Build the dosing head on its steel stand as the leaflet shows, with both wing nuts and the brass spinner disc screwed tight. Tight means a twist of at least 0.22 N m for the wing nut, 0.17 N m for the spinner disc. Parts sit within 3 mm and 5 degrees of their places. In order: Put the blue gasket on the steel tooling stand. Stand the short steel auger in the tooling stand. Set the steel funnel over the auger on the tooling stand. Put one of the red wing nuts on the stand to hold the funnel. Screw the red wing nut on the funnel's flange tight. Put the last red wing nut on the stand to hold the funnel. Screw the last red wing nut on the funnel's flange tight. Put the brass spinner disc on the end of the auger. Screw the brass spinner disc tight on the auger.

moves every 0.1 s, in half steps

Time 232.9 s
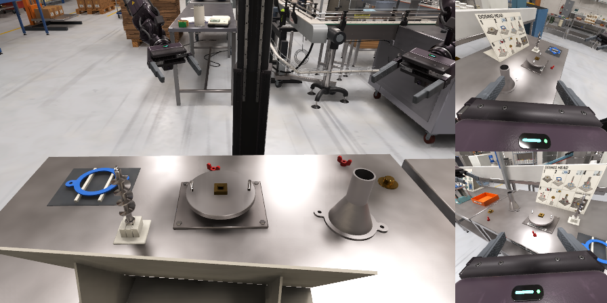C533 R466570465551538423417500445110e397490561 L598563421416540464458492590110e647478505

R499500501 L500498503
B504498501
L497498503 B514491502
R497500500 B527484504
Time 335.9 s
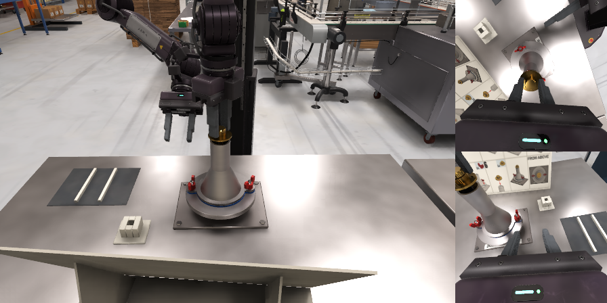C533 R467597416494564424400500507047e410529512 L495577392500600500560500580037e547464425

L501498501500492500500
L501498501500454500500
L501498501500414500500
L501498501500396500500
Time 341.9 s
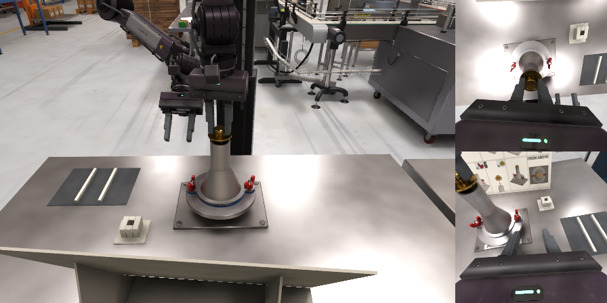C533 R467597416494564424400500507047e410528512 L495577392501600500404501528025e548466425

L501498501501606501500e494502500
L503498503501606501500e497502500
L502498504500606500500e496504499
L500498503500608500500e496506502
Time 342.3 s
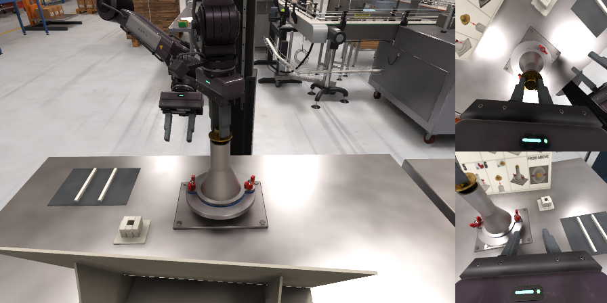C533 R467597416495564424400500507047e410529512 L495577392501600500455500589025e548465425

L500498503501608501500e497508500
L503498503501606501500e497502500
L503498503500606500500e492496500
L503498503500600500500
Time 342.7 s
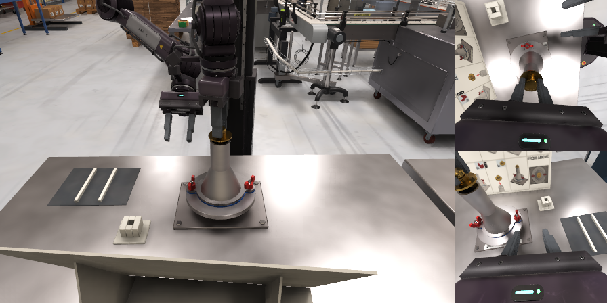C533 R467597416494564424400500507047e410529512 L495577392500600500535500594025e547465425

L503498503500560500500
L503498503500520500500
hold
hold
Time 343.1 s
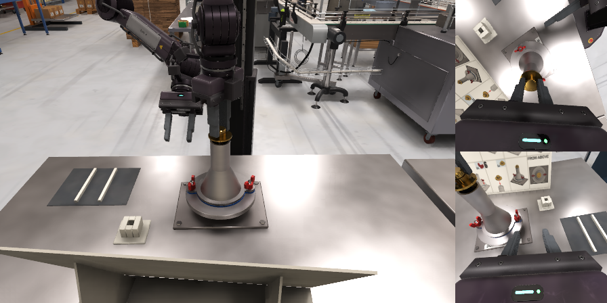C533 R467597416494564424400500507047e410529512 L495577392500600500559500580025e546463425

L501498501500500500515
L501498501500500500508
hold
hold
L503498503500492500500
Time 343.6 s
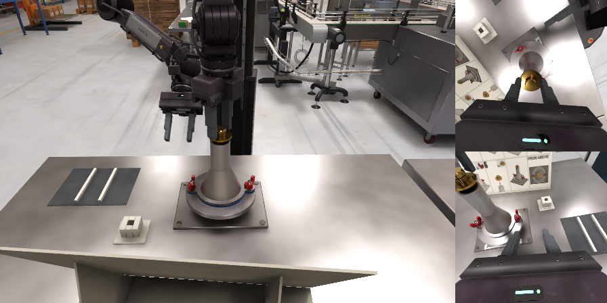C533 R467597416494564424400500507047e410529512 L495577392500600500559500580040e546463425

L503498503500454500500
L503500503500416500500
L501500501500400500500
L500498503500396500500
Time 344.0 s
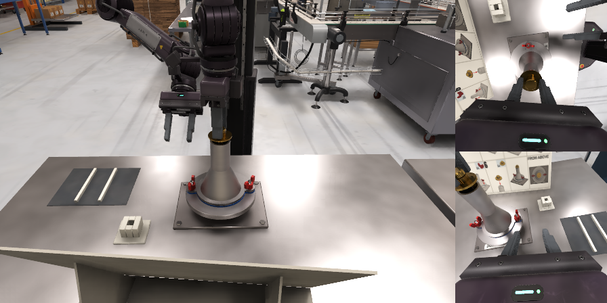C533 R467597416495564424400500507047e410529512 L495578392500600501510499600033e549468425

L503498503499396499500
L503500503499396499500
L503500503500396500500
L503498503499396501500
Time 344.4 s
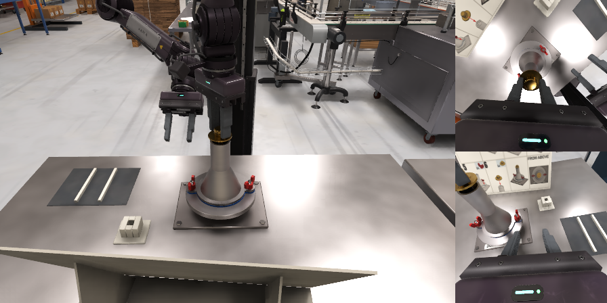C533 R467597416495564424400500507047e410529512 L495578392500600501435500576033e552474426

L502498504500396500500
L500498503500396500500
L501498501499396499500
L503500503500396500500
